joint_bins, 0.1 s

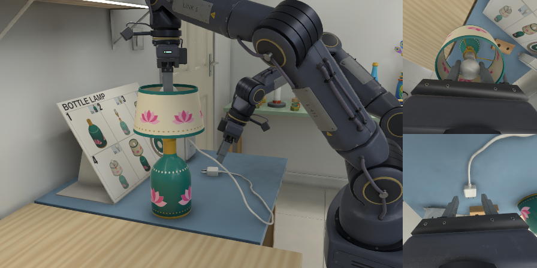R joints -4 50 40 93 -66 51 43, 523 49 66, 34 19 -92, -50 87 0, 54. L joints 20 27 40 56 -38 106 -130, 505 316 293, 0 1 -100, 67 -74 0, 43. Torso joints 398. Camera -24 948 440, 54 -79 -28, -83 -56 -1

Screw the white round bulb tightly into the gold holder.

128 128 128 128 128 128 128 125 131 129 133 128 126 129 90 75 128
